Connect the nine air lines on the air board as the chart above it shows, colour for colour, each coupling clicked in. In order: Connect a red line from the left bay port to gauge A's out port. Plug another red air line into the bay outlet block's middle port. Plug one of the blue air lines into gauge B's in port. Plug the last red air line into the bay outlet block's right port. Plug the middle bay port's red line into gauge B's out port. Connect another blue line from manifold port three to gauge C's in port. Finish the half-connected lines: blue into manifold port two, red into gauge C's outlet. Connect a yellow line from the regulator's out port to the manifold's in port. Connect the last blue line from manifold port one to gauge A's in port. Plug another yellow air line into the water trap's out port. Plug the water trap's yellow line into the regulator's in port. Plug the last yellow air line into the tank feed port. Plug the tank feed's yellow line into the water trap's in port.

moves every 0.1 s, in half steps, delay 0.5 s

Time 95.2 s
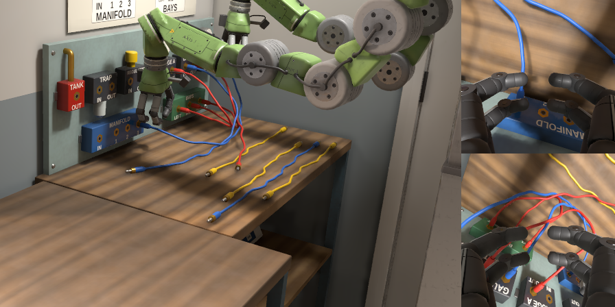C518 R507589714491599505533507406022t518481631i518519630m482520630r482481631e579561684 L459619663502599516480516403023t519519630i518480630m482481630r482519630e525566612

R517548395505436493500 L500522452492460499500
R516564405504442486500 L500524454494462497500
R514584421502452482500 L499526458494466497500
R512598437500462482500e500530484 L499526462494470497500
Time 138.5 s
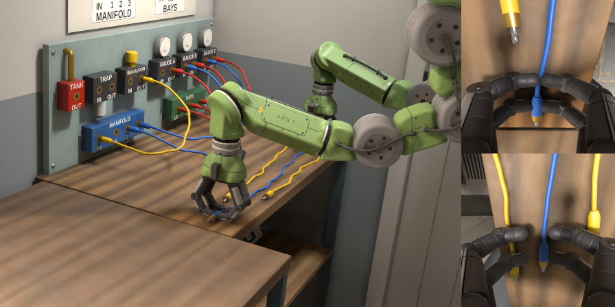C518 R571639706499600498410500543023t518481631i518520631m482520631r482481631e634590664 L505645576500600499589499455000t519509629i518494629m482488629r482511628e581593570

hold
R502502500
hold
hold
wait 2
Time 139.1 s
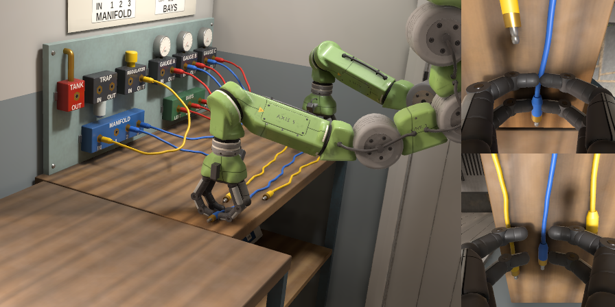C518 R571639706500600500410500543023t518481631i518520631m482520631r482481631e634590664 L505645576500600500589499455000t519509629i518494629m482488629r482511628e581593570

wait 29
R500498502500502500500
R498500504
R495502505500504500500
R495508507500506500500
R495516505
R498524502
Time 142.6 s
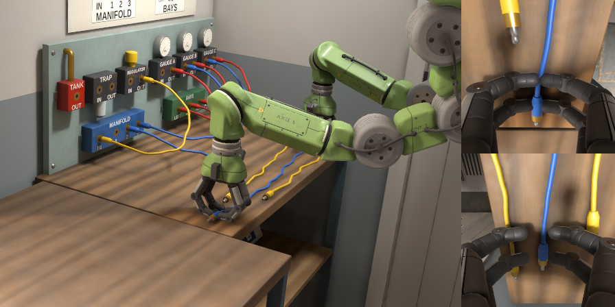C518 R571639706500600500410500543023t518481631i518520631m482520631r482481631e634590664 L505645576500600500589499455000t519509629i518494629m482488629r482511628e581593570

R500522500
R502514500
R502506498
R502504498
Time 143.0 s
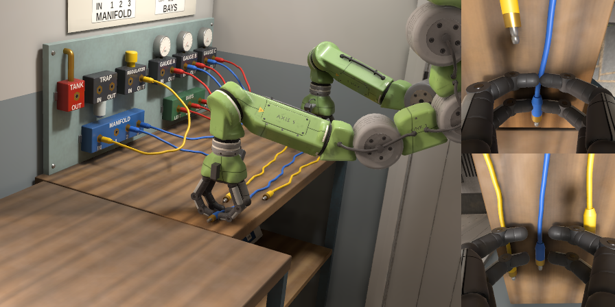C518 R570640707500600500411500545023t518481631i518520631m482520631r482481631e633590665 L505645576500600500589500455000t519509629i518494629m482488629r482511628e581593570

Rt500499500i500499500m500499500r500501500
Rt500501499i500496498m500496498r500504498
Rt500503498i500493497m500492497r500508497
hold
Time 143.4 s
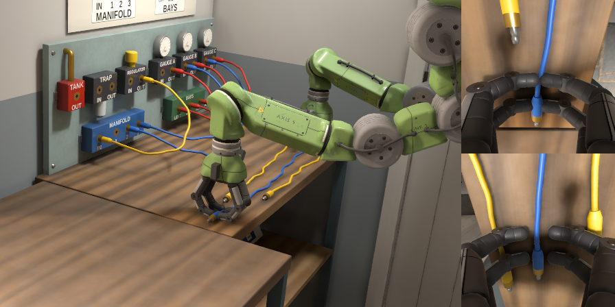C518 R569644708500600500411500546022t518481631i518519631m482519631r482481631e633592665 L505645576500600500589500455000t519509629i518494629m482488629r482511628e581593570

Rt500499502i500503502m500503502r500496502
Rt500498502m500506503r500494503
Rm500507502r500493502
Rt500498501i500503501m500505502r500495502
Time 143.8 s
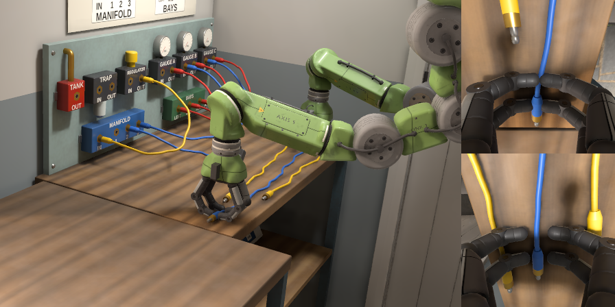C518 R569644708500600500411500546021t518481630i518518630m482518630r482482630e633592665 L505645576500600500589500455000t519509629i518494629m482488629r482511628e581593570

Rm500504502
Rt500498501i500502501
Rt500503501i500499501m500500501r500500501
Rt500505500i500495500m500496500r500504500
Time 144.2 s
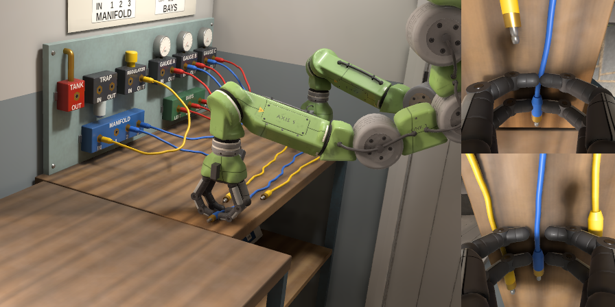C518 R569644708500600500411500546019t518482630i518517630m482517630r482482630e633592665 L505645576500600500589500455000t519509629i518494629m482488629r482511628e581593570

Rm500495500r500505500
Rt500504500i500495500m500495500r500505500
Ri500495500m500495500r500505500
Rt500502500i500495500m500495500r500505500
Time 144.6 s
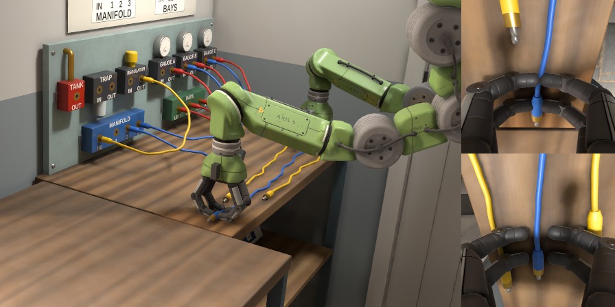C518 R569644708500600500411500546022t518481631i518519630m482519631r482480631e633592665 L505645576500600500589500455000t519509629i518494629m482488629r482511628e581593570

Rt500503500i500495500m500499500r500501500
Rt500503500i500495500m500501500
Rt500504500i500495500
Rt500504500i500495500
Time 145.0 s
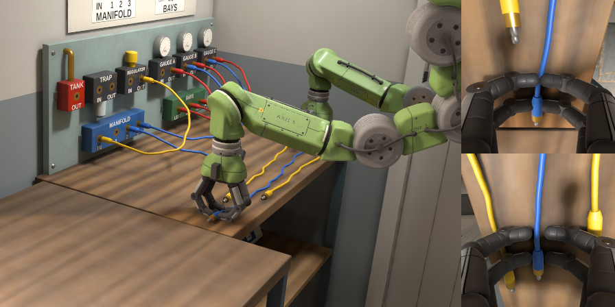C518 R569644708500600500411500546011t518487631i518514630m482515630r482485631e633592665 L505645576500600500589500455000t519509629i518494629m482488629r482511628e581593570

Rt500504500i500495500
Rt500506495i500489493m500489494r500511494
Rt500514490i500478484m500478486r500522486
Rt500520483i500471474m500470477r500529477
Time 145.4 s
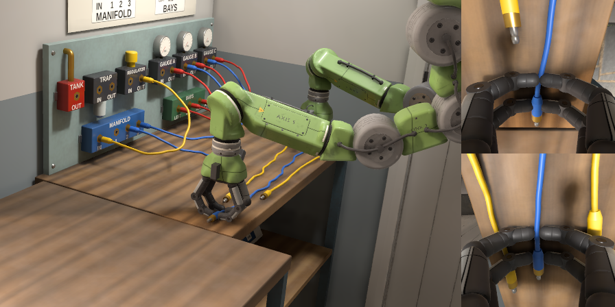C518 R569644708500600500411500546004t518489631i518509631m482514631r482486631e633592665 L505645576500600500589500455000t519509629i518494629m482488629r482511628e581593570

Rt500519485i500471476m500472479r500528479
hold
hold
hold
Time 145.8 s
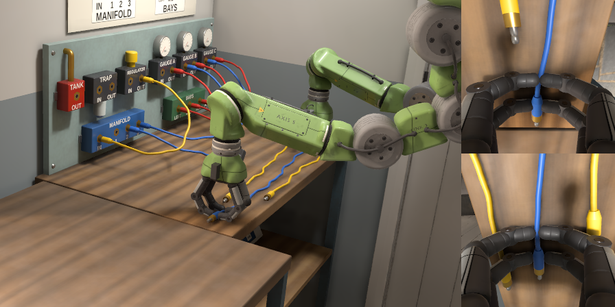C518 R569644708500600500411500546002t518490631i518508631m482513630r482487630e633592665 L505645576500600500589500455000t519509629i518494629m482488629r482511628e581593570

R502500498e502490498 L502500500e502490500
R502492498e502488498 L502494500e500488500
R502482500 L502486500e498494500
R500460502e498496502 L502474500e498492500
R498440502 L500466498
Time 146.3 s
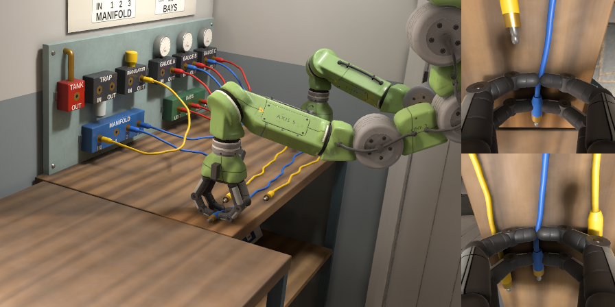C518 R569645708500600500411500546000t518492629i518507629m482511628r482488629e633592665 L505645576500600500589500455000t519509629i518494629m482488629r482511628e581593570

R496428503 L502466498
R494426503e482470512 L502466498
R494438503e480480512 L502472500e496490500
R494456503e485486510 L500480500
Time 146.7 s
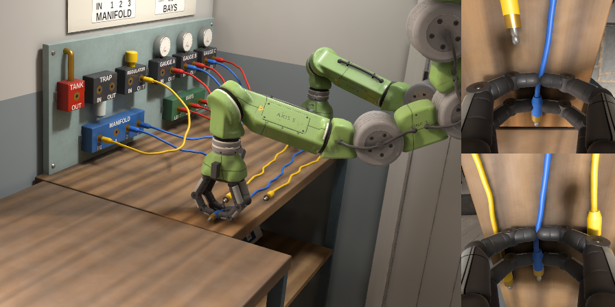C518 R569643707500600500411500546000t518492629i518507629m482511629r482488629e633590665 L505644576501600500589499455000t519509629i518494630m482488629r482511628e581591570

R498478504 L500488500
hold
hold
R502498498
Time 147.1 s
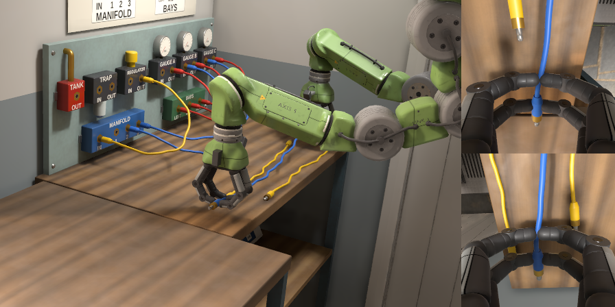C518 R568627708500600500411500546000t518492629i518507629m482511628r482488629e630584667 L505636576500600499589500455000t519509629i518494630m482488629r482511628e580587570

hold
hold
B501500500
B503500500
